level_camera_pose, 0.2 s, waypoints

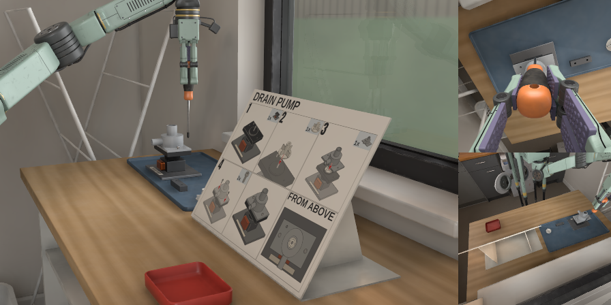R -107 140 1534, 0 100 0, 13 0 -99, 31. Base. Camera 403, 0 22 98, 100 0 0
R473535633500600500513500401031 B500500500

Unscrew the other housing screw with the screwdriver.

R472535636500600501471501404000
